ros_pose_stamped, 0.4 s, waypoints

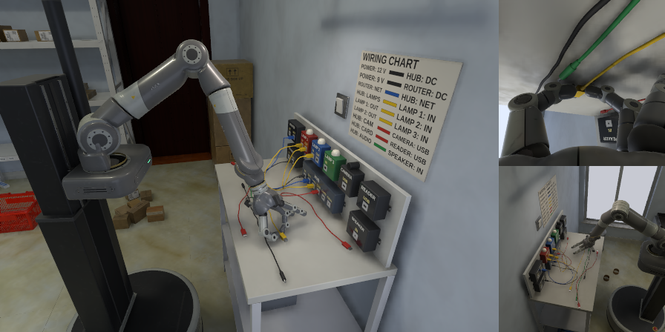R 650 -95 6, 40 -30 -87, 67 74 5, 13, tips 0 -21 157, 30 127 155, 0 15 161, -30 125 157. Camera 507 -860 671, 4 89 -45, 100 -4 -1
pose: {position: {x: 0.6503, y: -0.0954, z: 0.0063}, orientation: {x: 0.356, y: 0.898, z: -0.068, w: 0.249}}
gripper: {position: 0.0132}
thumb: {thumb_x: 0.0000, thumb_y: -0.0214, thumb_z: 0.1569}
index: {index_x: 0.0303, index_y: 0.1268, index_z: 0.1550}
middle: {middle_x: 0.0000, middle_y: 0.0152, middle_z: 0.1605}
ring: {ring_x: -0.0303, ring_y: 0.1246, ring_z: 0.1570}

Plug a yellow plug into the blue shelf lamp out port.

pose: {position: {x: 0.6508, y: -0.0938, z: 0.0009}, orientation: {x: 0.353, y: 0.899, z: -0.072, w: 0.248}}
gripper: {position: 0.0000}
thumb: {thumb_x: 0.0000, thumb_y: -0.0087, thumb_z: 0.1502}
index: {index_x: 0.0303, index_y: 0.1168, index_z: 0.1630}
middle: {middle_x: 0.0000, middle_y: -0.0068, middle_z: 0.1462}
ring: {ring_x: -0.0303, ring_y: 0.1141, ring_z: 0.1654}
